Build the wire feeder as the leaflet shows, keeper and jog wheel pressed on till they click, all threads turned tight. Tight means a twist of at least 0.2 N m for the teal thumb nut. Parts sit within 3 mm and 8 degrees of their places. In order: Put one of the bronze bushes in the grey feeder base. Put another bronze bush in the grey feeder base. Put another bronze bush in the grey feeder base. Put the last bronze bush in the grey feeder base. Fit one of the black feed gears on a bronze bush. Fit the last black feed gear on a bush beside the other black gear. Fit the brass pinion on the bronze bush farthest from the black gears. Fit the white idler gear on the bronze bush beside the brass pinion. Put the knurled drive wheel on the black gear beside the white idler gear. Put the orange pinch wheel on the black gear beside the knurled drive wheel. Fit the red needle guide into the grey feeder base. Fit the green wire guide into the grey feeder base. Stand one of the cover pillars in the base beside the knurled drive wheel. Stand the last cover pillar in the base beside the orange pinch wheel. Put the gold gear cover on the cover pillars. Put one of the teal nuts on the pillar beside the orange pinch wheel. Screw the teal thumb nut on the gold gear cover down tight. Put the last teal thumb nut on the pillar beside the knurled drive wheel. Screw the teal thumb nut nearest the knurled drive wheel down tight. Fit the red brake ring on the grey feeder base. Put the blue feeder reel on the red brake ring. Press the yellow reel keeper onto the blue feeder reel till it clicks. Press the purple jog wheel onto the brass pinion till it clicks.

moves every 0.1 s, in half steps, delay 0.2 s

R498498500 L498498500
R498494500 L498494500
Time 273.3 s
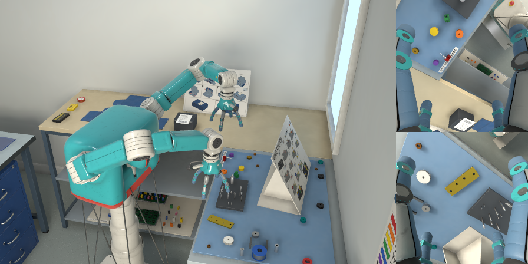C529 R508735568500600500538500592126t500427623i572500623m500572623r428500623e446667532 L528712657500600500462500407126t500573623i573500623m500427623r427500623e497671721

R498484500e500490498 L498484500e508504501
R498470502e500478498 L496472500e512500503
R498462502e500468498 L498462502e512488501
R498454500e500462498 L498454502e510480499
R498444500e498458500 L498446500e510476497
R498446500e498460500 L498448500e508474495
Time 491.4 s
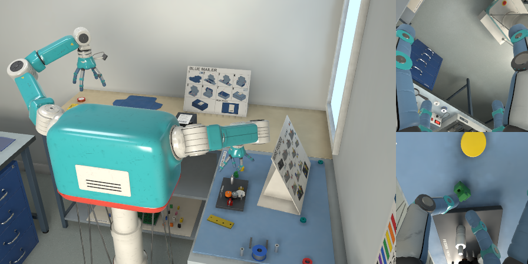C529 R542774655500600499546500411013t500487622i596500608m500513622r404500609e554688591 L371669670500600500598500478126t500573623i573500623m500427623r427500623e314644637

R501516498i500500499
R501510498i502500498
R498506499i502500498
hold
hold
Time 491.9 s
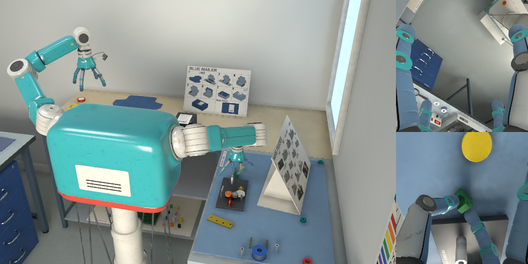C529 R542779655500600500546500411015t500486623i593500611m500514623r404500609e552691592 L371669670500600500598500478126t500573623i573500623m500427623r427500623e314644637

Ri502500498
Ri502500498
Rt500504500i504500496m500496500
Rt500505500m500495500
Rt500505500m500495500
Rt500503498m500495498
Rt500507496i502500498m500490494r502500501
Rt500510494i499500501m500485491r505500504
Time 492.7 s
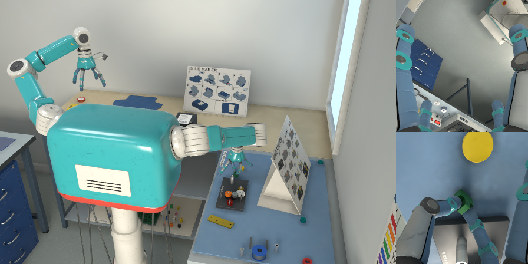C529 R542779655500600500546500411007t500490623i592500612m500510623r404500609e552691592 L371669670500600500598500478126t500573623i573500623m500427623r427500623e314644637

Rt500511494i497500503m500485491r507500505
R501490498i496500503r506500504
R500480496500498500500i496500503r503500502
R500472479502486501500i496500503r501500501
R502470458500470500500
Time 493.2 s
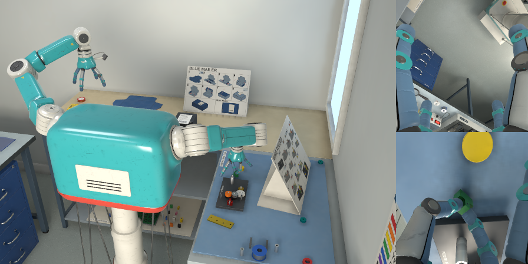C529 R542778655500600500546500411003t500492622i588500615m500508622r415500617e553690591 L371669670500600500598500478126t500573623i573500623m500427623r427500623e314644637

R505466435500456500500
R502462420499444502500
R495458404499438502500
R485458401500438500500
R478462409500444500500
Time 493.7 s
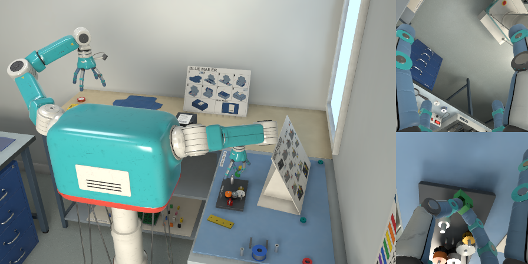C529 R543769640500600500576500435003t500492622i585500617m500508622r415500618e564680576 L371669670500600500598500478126t500573623i573500623m500427623r427500623e314644637

R474470422499454502500
R474478438499466502500
R481484458499476502500
R490490476
R498494492498496499500
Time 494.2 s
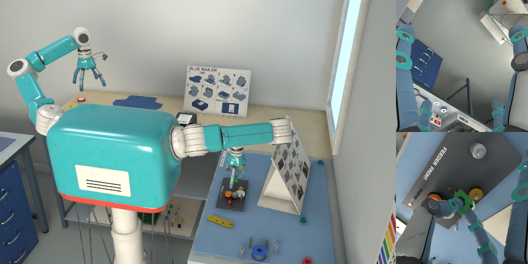C529 R537761618500600501597500476003t500492622i585500618m500508622r415500618e569672563 L371669670500600500598500478126t500573623i573500623m500427623r427500623e314644637

hold
R500498500
hold
hold
Ri503500498r497500498
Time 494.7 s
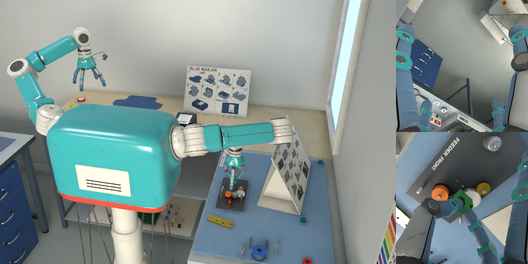C529 R536761617500600500598500478003t500492622i585500617m500508622r414500617e569671563 L371669670500600500598500478126t500573623i573500623m500427623r427500623e314644637

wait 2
Ri502500498r498500498
Ri502500498r498500498
Ri503500498
Ri503500498r497500498
hold
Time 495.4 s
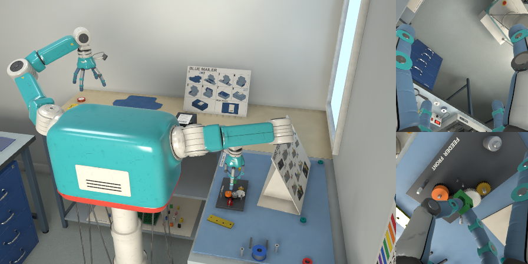C529 R536761617500600500598500478003t500492622i586500617m500508622r414500617e569671563 L371669670500600500598500478126t500573623i573500623m500427623r427500623e314644637

hold
R499506497502500501500
R497516496
R497524496503500499500e498508508
R496528495
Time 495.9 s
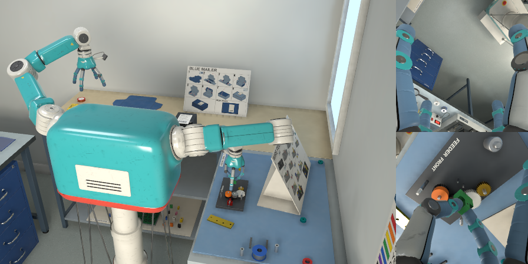C529 R536764617500600501598500478003t500492622i589500615m500508622r411500614e569673563 L371669670500600500598500478126t500573623i573500623m500427623r427500623e314644637

R495528497503498499500
R497526496
R500522496
R499516497
R498510499502500501500
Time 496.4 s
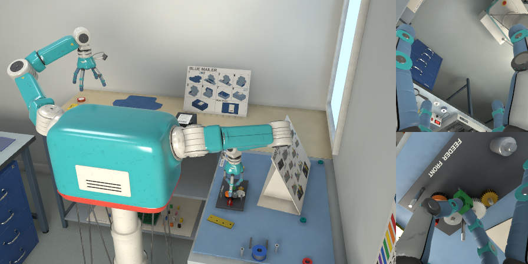C529 R536771616501600502598500479003t500492622i589500614m500508622r411500614e569676565 L371668670500600500598500478126t500573623i573500623m500427623r427500623e314644637

R499508497
R499508497
R500510500
R500510500
R498508499
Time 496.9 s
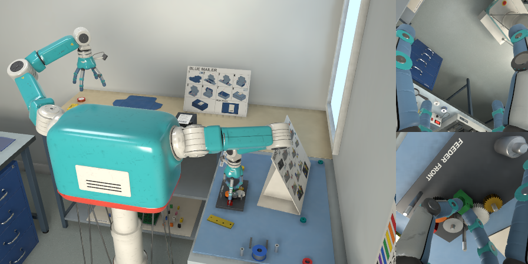C529 R536775616500600503598500479003t500492622i589500614m500508622r411500614e568679566 L371669670500600500598500478126t500573623i573500623m500427623r427500623e314644637

R499506497
R501502498
R501500498
hold
hold
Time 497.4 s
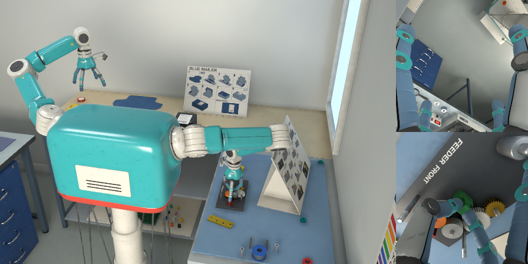C529 R535776616500600503598500479003t500492622i589500614m500508622r410500614e568680566 L371669670500600500598500478126t500573623i573500623m500427623r427500623e314644637

hold
Rt500505497i501500499m500493496r499500499
Rt500499500i501500500m500499500r501500500
Rt500498500m500501500r501500500
Rt500498500m500502500r499500500
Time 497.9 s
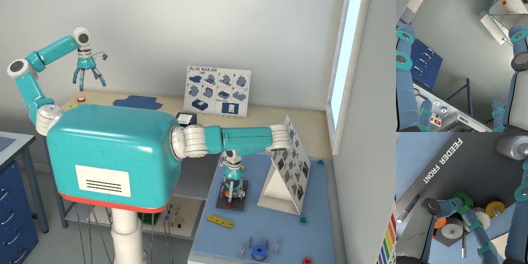C529 R535776616500600503598500479005t500491623i589500615m500509623r411500614e568680566 L371669670500600500598500478126t500573623i573500623m500427623r427500623e314644637

R500498500
Ri499500501r499500499
Rr501500500
Ri499500501r499500499
R499490497r497500498
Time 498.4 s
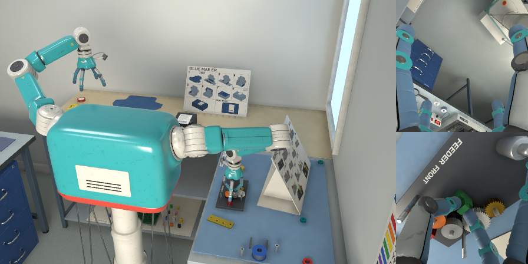C529 R536776616500600503598500479008t500489622i589500614m500511622r410500614e568680566 L371669670500600500598500478126t500573623i573500623m500427623r427500623e314644637

R499478497r500500501
R504468493500510500500t500499500i503500498m500501500r499500500
R510462481500526500500t500498500i505500496r498500498
R521462466498546499500m500502501r496500497
R528466452498562499500t500499501
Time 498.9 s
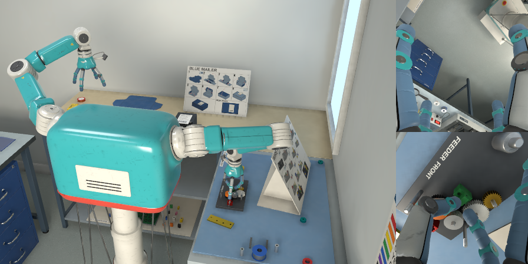C529 R537770615500600503595500470010t500488622i590500614m500511622r408500612e569676563 L371669670500600500598500478126t500573623i573500623m500427623r427500623e314644637

R528472444500572500500t500499501i504500497
R520480441500574500500i503500497r497500497
R518488446499570502500r497500497
R519494451497562501500i503500497r497500497
R518496462497550501500r498500498
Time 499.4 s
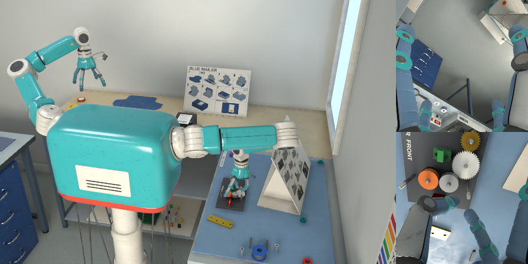C529 R543764600501600502558500418012t500487623i594500611m500513623r407500611e572668549 L371668670500600500598500478126t500573623i573500623m500427623r427500623e314644637

R516498474500540500500
R511498483500526500500
Rr498500498
hold
Rr498500498
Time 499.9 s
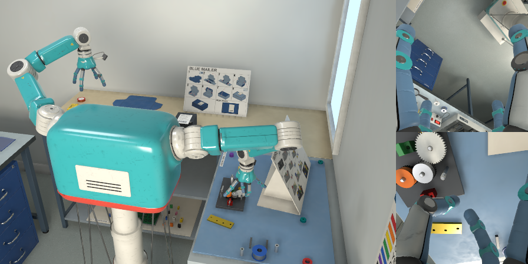C529 R547764594501600500530500405013t500487623i594500611m500513623r408500612e572665543 L371668670500600500598500478126t500573623i573500623m500427623r427500623e314644637

Rr495500496
B497500500
B487500500
B473500501
B461500501
B451500501
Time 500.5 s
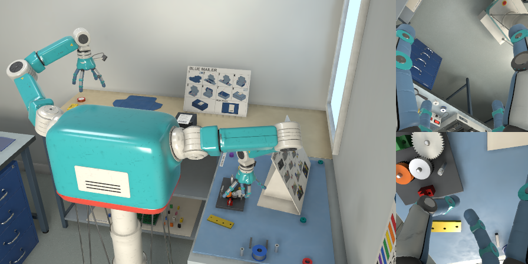C529 R546765589501600500530499405013t500487623i594500611m500513623r405500609e570665537 L370669665500600499598500478126t500573623i573500623m500427623r427500623e313644631

B444500502
B443500502
B442500503
B447500503
B457500503
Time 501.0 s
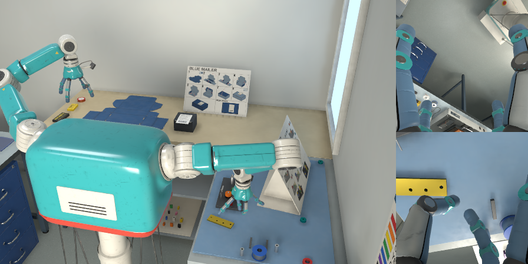C529 R539764559501600500530500405013t500487623i594500611m500513623r404500609e564665509 L363669635500600500598500478126t500573623i573500623m500427623r427500623e306644602

B468500502
B482500502
hold
hold
hold
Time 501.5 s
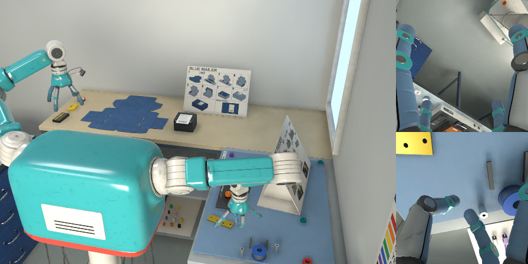C529 R535764546501600501531500405013t500487623i594500611m500513623r404500609e560665496 L359668620500600500598500479126t500573623i573500623m500427623r427500623e302644588

hold
hold
hold
hold
hold
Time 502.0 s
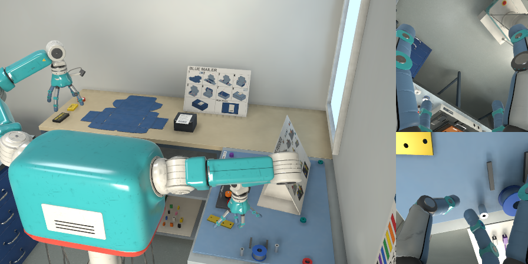C529 R535764546501600500531500405013t500487623i594500611m500513623r404500609e560665496 L359669620500600500598500479126t500573623i573500623m500427623r427500623e302644587

hold
hold
R515494501500512500500t500493500m500507500
R535490503500526500500
R550492496500538500500
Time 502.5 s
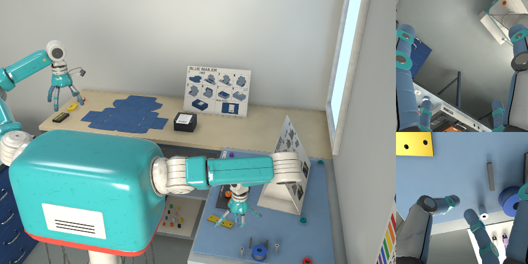C529 R536764547501600500528500404015t500485623i594500611m500514623r404500609e560664496 L359669620500600500598500479126t500573623i573500623m500427623r427500623e302644588

R558498486500546500500
R563508468500554500500
R564514453500560500500
R566518447500562500500
R565520449500562500500
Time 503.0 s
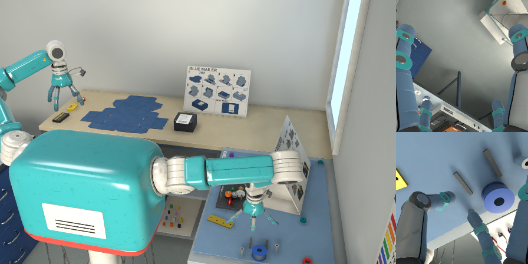C529 R552765541501600500482500402026t500480623i594500611m500519623r404500609e560660490 L359669621500600500598500479126t500573623i573500623m500427623r427500623e302644588

R562518458500556500500
R559514471501550498500
R547510485501538498500
R534508491500526500500
R519502494500514500500
